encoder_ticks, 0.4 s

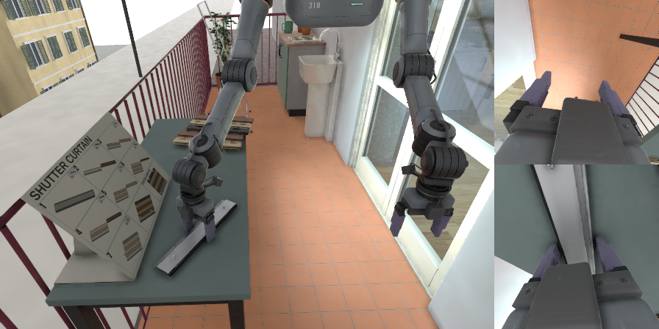R joints 33 9 20 34 8 -68 1, 543 -431 17, 0 0 -100, -50 -87 0, 73. L joints 35 -6 -8 43 1 -78 9, 600 151 81, 0 0 -100, 0 -100 0, 94. Torso joints 630. Base. Camera 1145 -250 639, -84 -5 -54, -3 100 -3
2420,2154,2270,2440,2141,1271,2057,73,2443,1983,1959,2538,2058,1158,2149,94,630,0,0,2048

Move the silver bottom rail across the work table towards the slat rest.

2423,2155,2271,2431,2139,1279,2057,73,2444,1983,1959,2537,2058,1158,2149,94,630,0,0,2048
